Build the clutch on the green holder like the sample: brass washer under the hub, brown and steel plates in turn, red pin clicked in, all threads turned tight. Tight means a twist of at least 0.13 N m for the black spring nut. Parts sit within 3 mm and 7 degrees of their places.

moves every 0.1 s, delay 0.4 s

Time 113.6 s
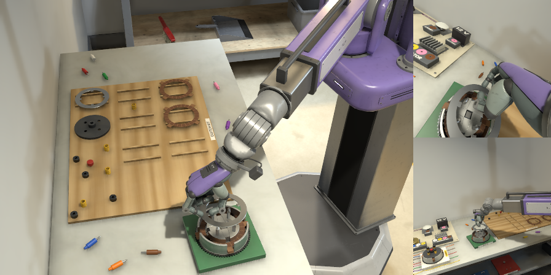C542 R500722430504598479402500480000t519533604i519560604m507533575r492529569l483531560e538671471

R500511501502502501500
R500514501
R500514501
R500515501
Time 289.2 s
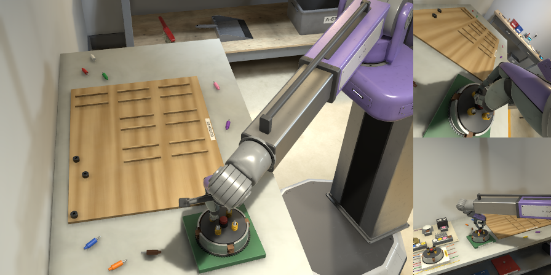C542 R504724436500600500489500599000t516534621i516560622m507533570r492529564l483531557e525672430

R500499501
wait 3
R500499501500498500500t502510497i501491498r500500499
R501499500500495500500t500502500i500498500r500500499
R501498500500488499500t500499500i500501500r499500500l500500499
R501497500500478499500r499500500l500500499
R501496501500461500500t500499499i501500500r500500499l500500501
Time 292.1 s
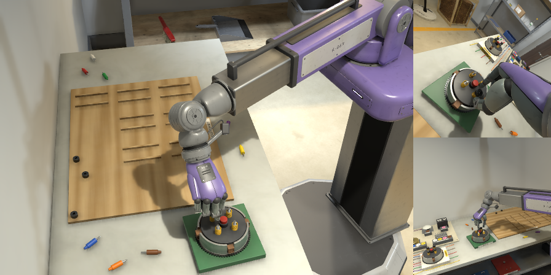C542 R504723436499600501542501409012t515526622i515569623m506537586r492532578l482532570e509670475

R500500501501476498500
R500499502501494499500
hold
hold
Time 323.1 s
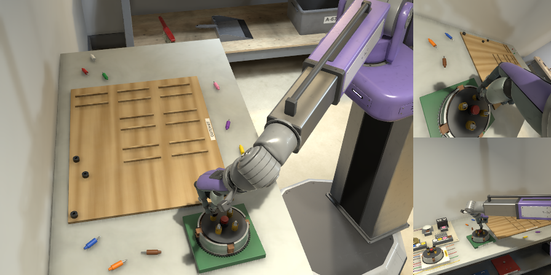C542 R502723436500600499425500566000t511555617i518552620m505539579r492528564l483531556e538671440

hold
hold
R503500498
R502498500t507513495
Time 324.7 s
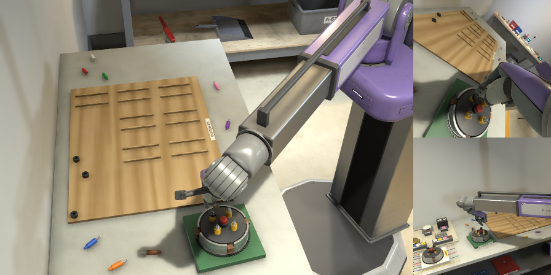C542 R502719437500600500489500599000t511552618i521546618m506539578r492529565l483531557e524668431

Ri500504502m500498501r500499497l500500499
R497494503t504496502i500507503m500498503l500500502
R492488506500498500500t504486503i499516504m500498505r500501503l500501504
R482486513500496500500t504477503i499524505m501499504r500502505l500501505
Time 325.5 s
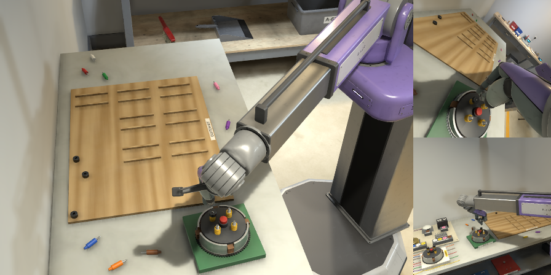C542 R501718438500600500488500599000t509546619i519548619m506538579r492529570l483531562e522666432

R443498535499485501500t501500500r500500502l500501504
R444499535499484501500t501500500i499500500
R444499535500484501500i499500500
R444499534500484501500
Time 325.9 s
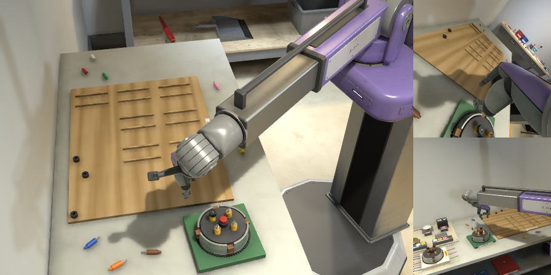C542 R486714446501600500478500598016t513524622i517572623m506537586r492531576l482532566e512663439

R443499534500484501500t501501500i499499499l500500501
R443499534500484501500
R443499534500484501500i499499500
R444504534500485501500
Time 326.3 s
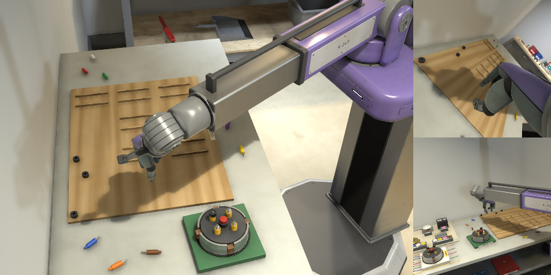C542 R461714461501600500457500590016t514524622i516572623m506537587r492532578l482532570e497663453

R446511533499486501500
R454522528499488501500
R465532522500490501500
R480535513500493501500
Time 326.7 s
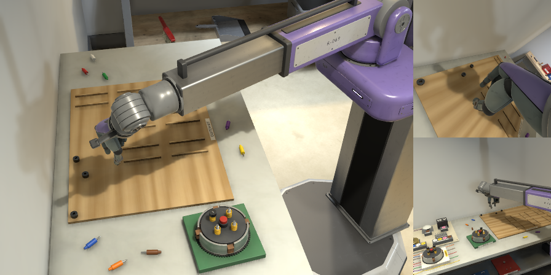C542 R439714474501600500438501579014t515524622i515570623m506537587r492532578l482532570e481663467

R491531506
R498520502
R500510501500499501500
hold
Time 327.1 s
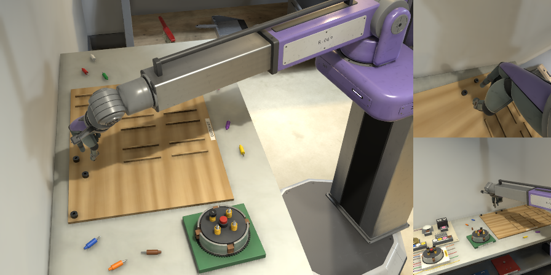C542 R423722483501600500428501569014t515524622i515570623m506537587r492532578l482532570e467670479

R501500501
hold
hold
hold
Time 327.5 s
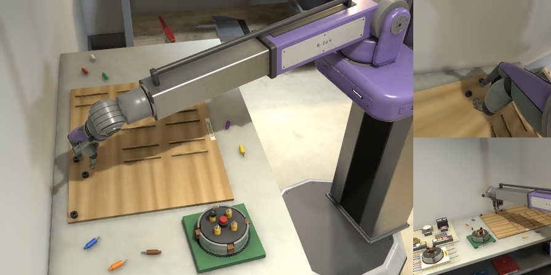C542 R421731485501600500425500566014t515524622i515570623m506537587r492532578l482532570e466678481

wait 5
R501499500
hold
hold
hold
R499505499
R497512497
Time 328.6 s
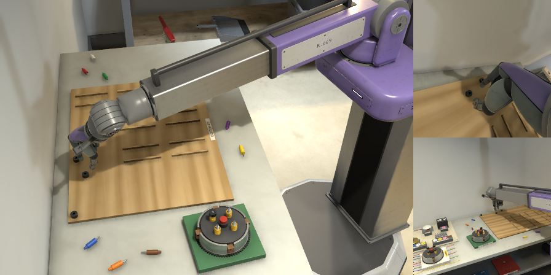C542 R421731485500600500425500566014t515524622i515570623m506537587r492532578l482532570e466678481

R496517496
R497517497
R499514498
R500511500
hold
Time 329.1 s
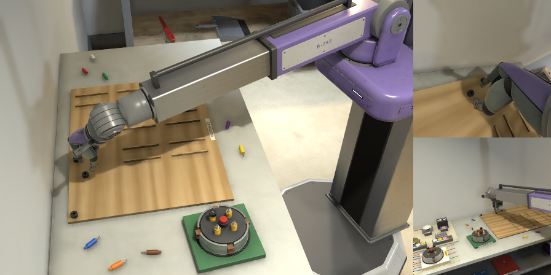C542 R420734484500600500425500566014t515524622i515570623m506537587r492532578l482532570e466680480

hold
R500500501
hold
hold
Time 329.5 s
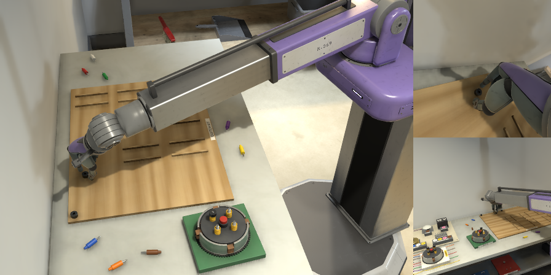C542 R419740483500600500425500566014t515524622i515570623m506537587r492532578l482532570e464686479

Rt501503500i501494499
Rt501504500i501492499
Ri501495499
Rt501504500i500499500
Rt500504500i499501500
Rt500505500i499502500
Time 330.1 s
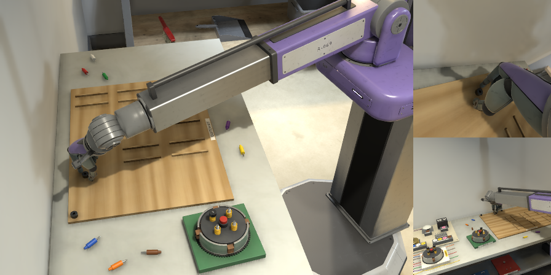C542 R419740483500600500425500566014t514524622i515570623m506537587r492531578l482532570e464686479

Rt500505500i500500501
Rt500505500i500501500
Rt500506500
Rt500506500i500497500
Rt500506499i500495499
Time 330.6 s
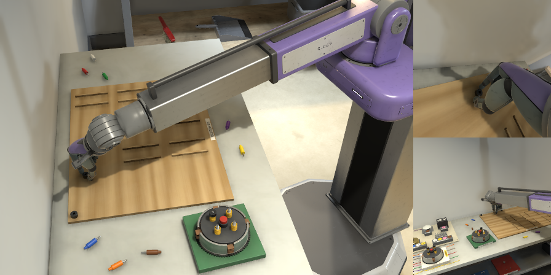C542 R419740483500600500425500566008t515528622i515564622m506537587r492531578l482532570e464686479

Rt500506499
Rt500502499i500499500
Rt501507497i501496499m500499498r500499498l500500499
Rt501510496i501491498m500498496r500499496l501499496
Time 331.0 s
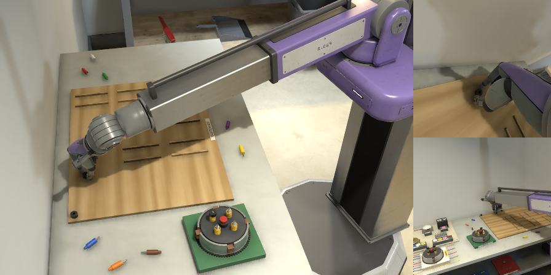C542 R419740482500600500425500566004t515532623i515565623m506537587r492532578l482532570e464686479

Rm500498496l502499496
Rm500498496r500499496l502499496
Rm500498496r500499496l501500496
Rm500498496r500499496l501499496
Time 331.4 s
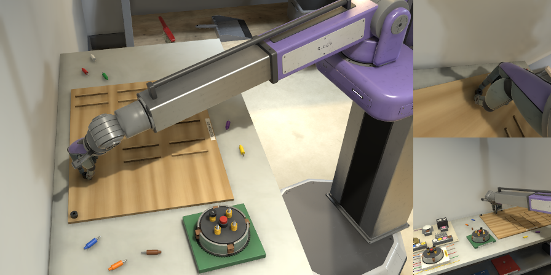C542 R419740482500600500425500566001t515534622i516563622m506537587r492531578l482532570e464686479

Rm500499496r500499496l501499496
Rm501499496r500499496l501500496
Rm501499496r500499496l500500497
R501497501m500499496r500499496l500500498
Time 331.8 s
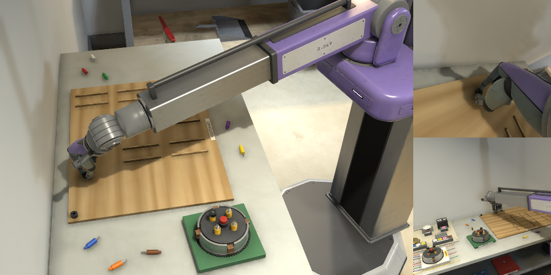C542 R419740483500600500425500566000t515535621i516562622m506534581r492530573l483531564e464686479

R501494501m500499496r500499496l500500498
R501488501
R501481501499499501500t502508498m500500497r500500497
R503470500499492501500
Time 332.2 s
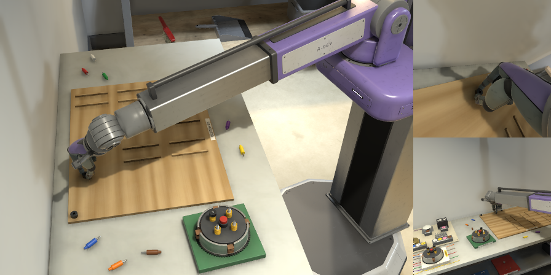C542 R419740483500600500425500566000t515535621i516562622m507532576r492529568l484531559e464686479

R506459498500483500500
R515452493500472500500m500500498r500501498
R524451488500463500500
R534461483500457500500
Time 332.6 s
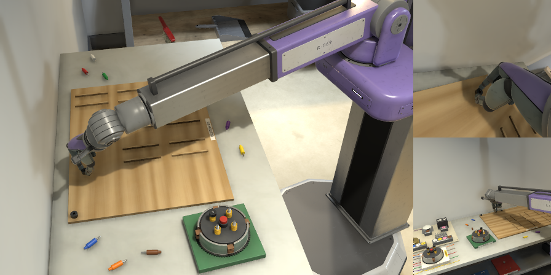C542 R419735482500600500425500566000t515535622i516562622m507532572r492528565l483531557e465683479

R539473480500455500500
R542485479499455500500
R541493479499455500500
R541497479499454500500
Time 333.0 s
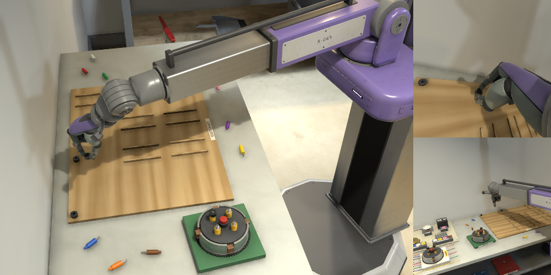C542 R424720480500600500407500538000t515535622i516562622m507532571r493529565l483531557e474668485

R539499479499455499500
R538499480499455499500
R537499481499455499500
R537499481499455499500
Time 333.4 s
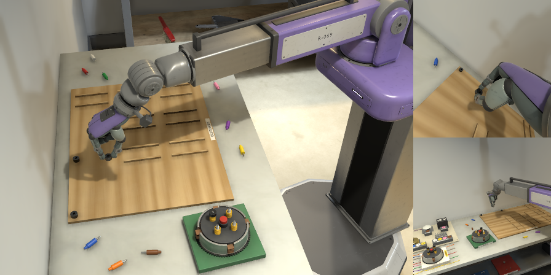C542 R442713470500600501404500471000t515535622i516562622m507532570r493529564l483531557e488662493

R537500481499455499500
R537500480499454499500
R537500480499454499500
R538499480500454499500
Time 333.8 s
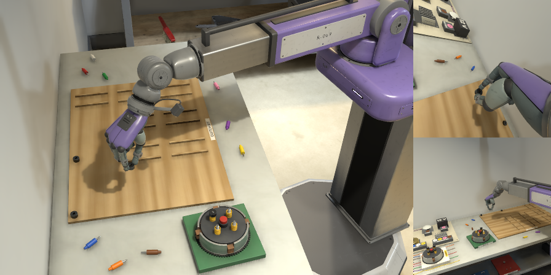C542 R456712462499600501438501421000t515535622i516562622m507532570r493529564l483531557e493662497

R538499480500454500500
R539500480500454499500
R539500480500454499500
R541500479500454498500
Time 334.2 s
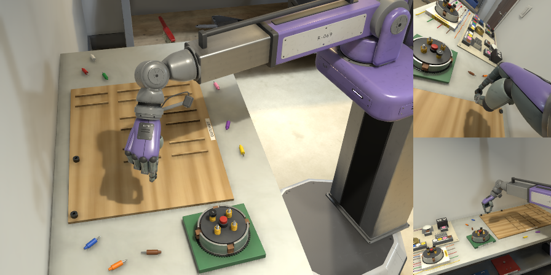C542 R468712455499600501487500401000t515535622i516562622m507532570r493529564l483531557e492662495

R543499477500455498500
R546500476500455498500
R549501474501455499500
R549504474502458499500
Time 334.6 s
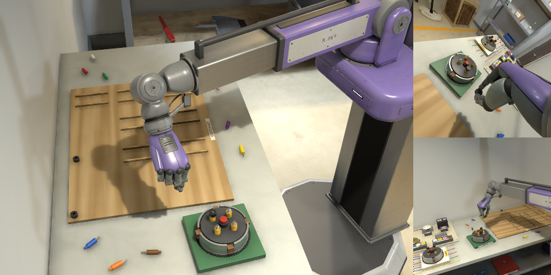C542 R485712446497600500553501415000t515535622i516562622m507532570r493529564l483531557e490662483

R547508475502463499500
R536514482502474498500
R522517490501485499500
R510513496500493499500
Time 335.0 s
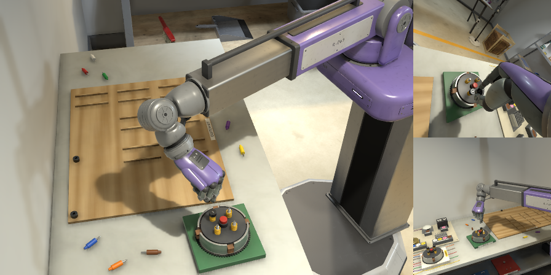C542 R503713436498600499592501460000t515535622i516562622m507532570r493529564l483531557e495662464

R505506498
R502501500
R501500501500500500500
hold
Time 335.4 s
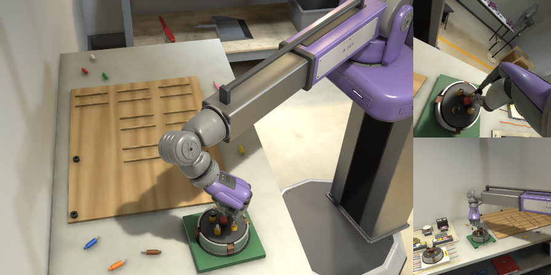C542 R515718430499600500600501491000t515535622i516562622m507532570r493529564l483531557e504666447

hold
hold
hold
hold
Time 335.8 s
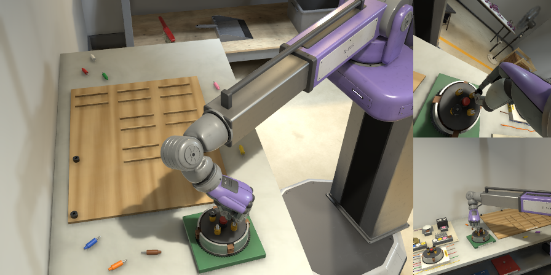C542 R516720429500600500600500493000t515535622i516562622m507532570r493529564l483531557e505668446

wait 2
R500499501
R500502501
R500504501
R500505501
R500505501
R501505501
R501504502
hold
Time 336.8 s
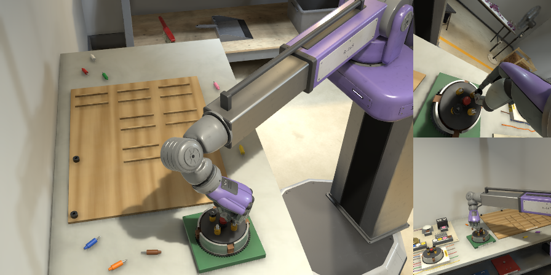C542 R516721429500600500600500492000t515535622i516562622m507532570r493529564l483531557e505669446

hold
R500499501
hold
hold
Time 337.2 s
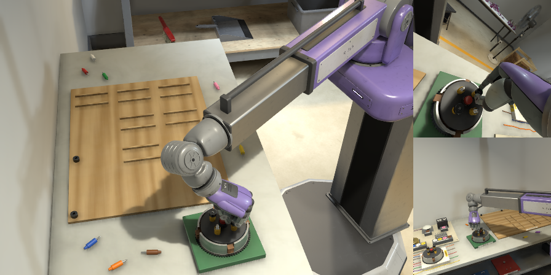C542 R516723429500600500600500492000t515535622i516562622m507532570r493529564l483531557e505671446

R501499501t500507498r499500498
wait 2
R500499501500503500500t501510497i501490498
R500499501500507500500t502516494i503484496m500500501r500501499
R500499501500513500500i503483495
R500500501500521500500t502519493i503482494m500501500r500500499
R500500501499537500500m500500499
R500500501499552500500i502482494
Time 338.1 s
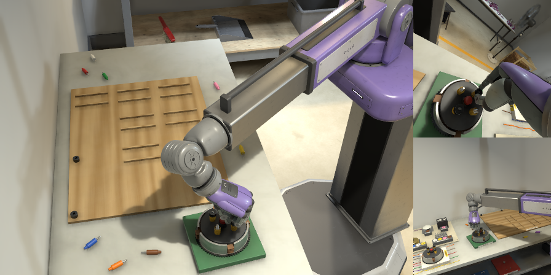C542 R516723429500600500600500490000t515534622i516562622m507532570r492529564l483531557e505671446

R500500502499561500500
R501501501500562500500
R500501501500563501500t505518493
R500501501500563501500
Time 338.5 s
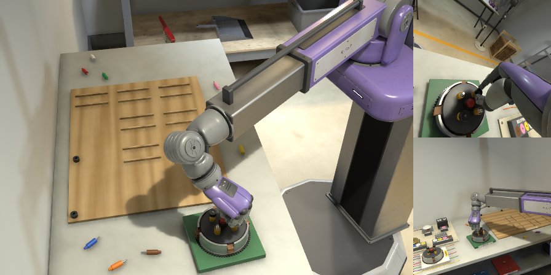C542 R516723429500600501593500464000t514535622i517561622m507533570r492529564l483531557e506671453

R500501501499563501500
R501501501499562501500
R501501501499561502500
R501501501500559502500
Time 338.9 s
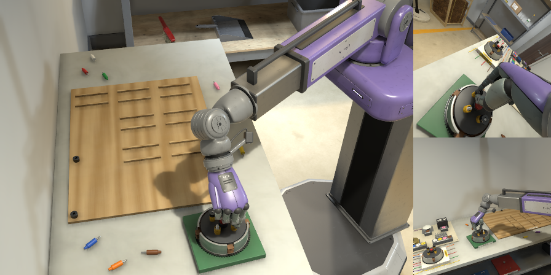C542 R516723429501600501526501403000t514535622i516560622m507532570r492529564l483531557e520671470

R501501501500558501500
R501501500501559501500
R500500500501560501500
R500500500501562502500
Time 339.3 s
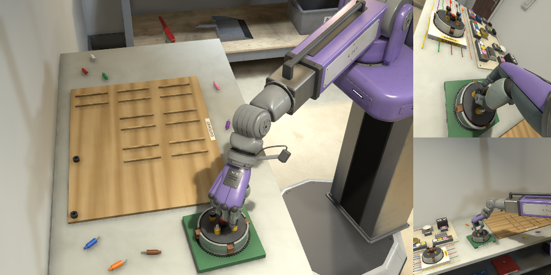C542 R516723429501600500446501416000t515535622i516560622m507532570r492529564l483531557e541671474

R500500501501563501500
R500500501501564501500
R499500500501564500500
R500500500502563500500
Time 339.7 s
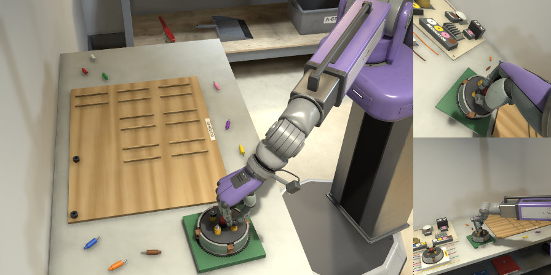C542 R516723429502600499402501479000t514535622i516561622m507532570r492529564l483531557e554671463

R500500500502564499500
R500500500502563499500
R499500500501547499500
R500500500501523499500
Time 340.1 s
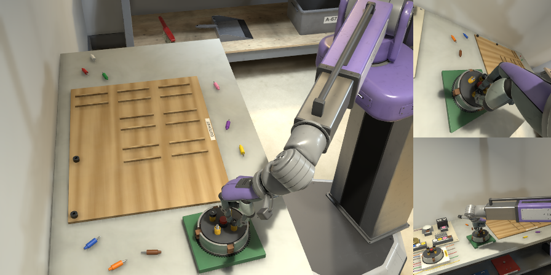C542 R516723429500600498420501560000t514535622i516560622m507532570r492529564l483531557e553671442

R500500501501506499500
hold
hold
R500500501500498500500t504512496i502488497
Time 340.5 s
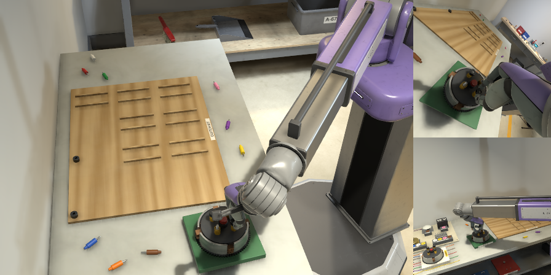C542 R516723429499600499476501597000t514535622i516561622m507532570r492529564l483531557e539671425

R501500501500495500500t501503499i500497499r500500499
R501499501500487500500t500499500i500501500r500501500
R500498501501477499500r499500500
R500497501500460500500t500499500r500500499
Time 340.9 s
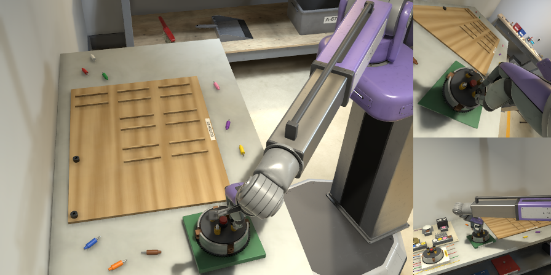C542 R516723429500600500481500598000t514535622i516561622m507532570r492529564l483531557e537671425

R501497501500446500500t500499500i500501500r500500499
R502497502500438500500t500497500i500503500
R501498502500436500500t500496499i500503500
R500498501499435501500i500503500m500500502r500500501l500500501
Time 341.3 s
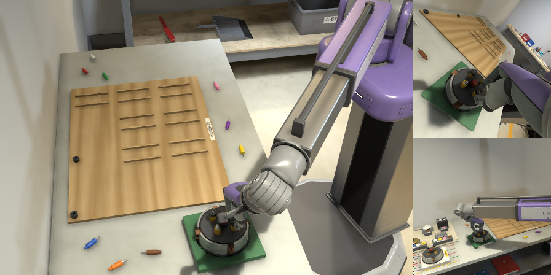C542 R516723429500600500460500592000t514533622i516563622m507532570r492529565l483531557e541671427

R500498501499436501500t500496500i499503501m500501507r499501505l499500505
R501499502499436500500r499501506l500499507
R501499502499436500500t501498500i500502500m499503511l500501509
R500498502498438500500t501499500m499502507r500501503l500501505
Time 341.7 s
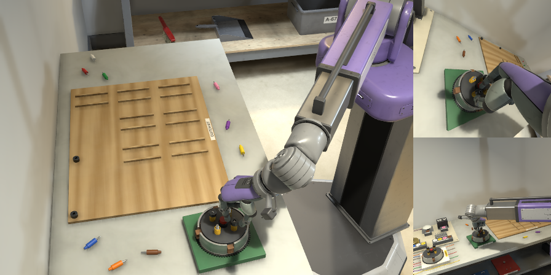C542 R516723429501600501406501533004t514530622i516566622m507532570r493529565l483531557e554670443

R499498501498439500500i500499500m499502505r500501503l500501503
R499499501498441500500i499500500m500501503r500501503l500501502
R499499501498442500500m500501503r499501503l500501502
R499498501499440500500m500501503r499501503l500501502
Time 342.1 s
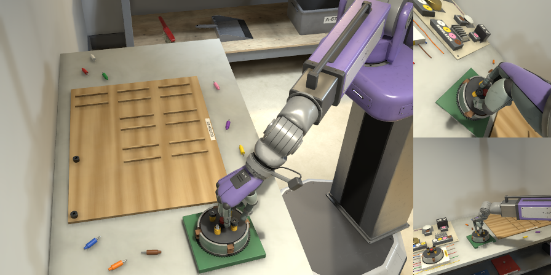C542 R516723429501600501413502450010t515527622i515569623m507534580r492530571l482530564e553670464

R500498501499437499500l500501502
R500498500499435499500m500501502l500501502
R500498500499435498500r500500501
R499498501500435498500m500500501l501500502
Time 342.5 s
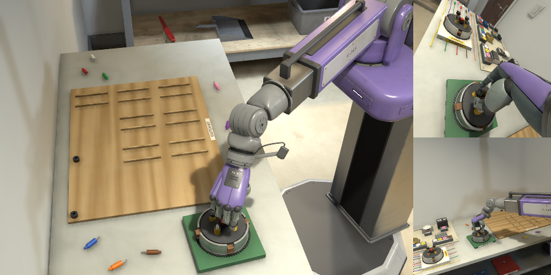C542 R516723429500600501465501406011t515526622i515569623m506535584r492531575l482531567e539670475

R500498501500435498500
R500499501500436499500
R500501501501438499500l500500501
R500501501501452499500
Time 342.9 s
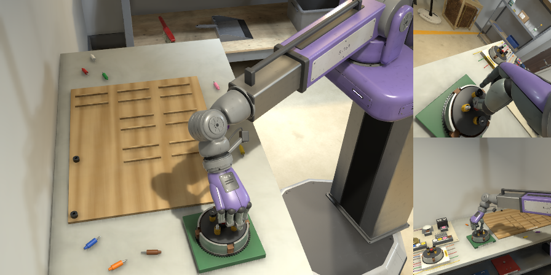C542 R516723429499600500556501417012t515526622i515569623m506537586r491532577l481532569e519670469

R500500500501473499500
R500500501501490499500
Rt497498501
Rt499499500
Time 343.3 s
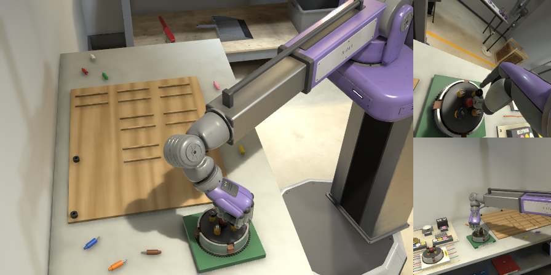C542 R516723429499600499597501477011t516527622i515569623m506536587r491532578l482532570e507671450

hold
hold
hold
hold
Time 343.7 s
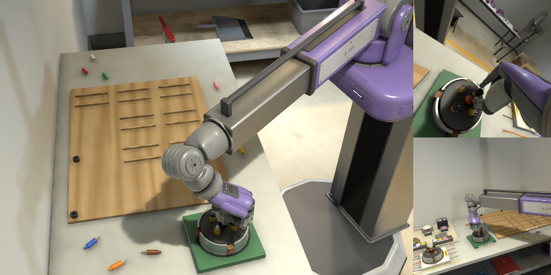C542 R516724429500600500600500501012t515526622i515569623m506536587r491532578l482532570e506671443

hold
R500499502
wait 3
R500498501499500500500t500502500i500496499
Rt500505500i501493499
Ri501495499
Rt500504500i500500501
R500499501500501500500t500504500
Rt500504500
R500499501500502500500t500504500i500498500
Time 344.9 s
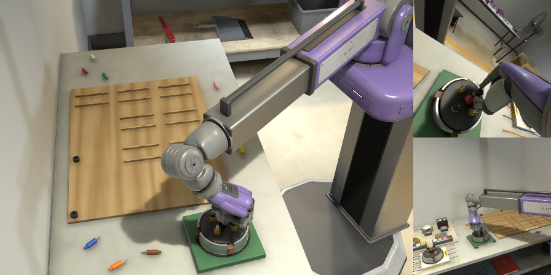C542 R516723429500600500600500501008t515528622i515565622m506536587r491532578l482532570e505671444

R501499501500503500500t500502500i501496499
R501499501500505500500t500499500i501495499
R501499502500507500500t500503499i500498500
R500499502499514500500t501511496i500493498m500499498r500499497l501500499
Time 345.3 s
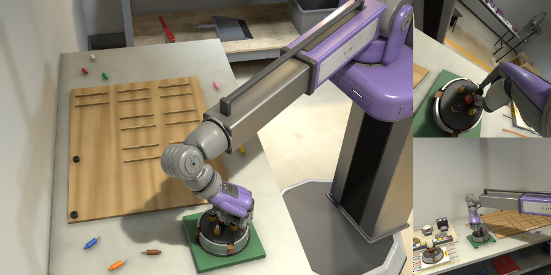C542 R516723429500600500600500500004t515532622i515565623m506536587r491532578l482532570e505671444

R500499501499523500500t502517494i502486497m500498496r500499496l502499496
R500499501500539501500m500498496
R501499501500553501500m500498496r500499496l502500496
R501499502500561500500t503515494i502486496m500498496r500499496l502500496
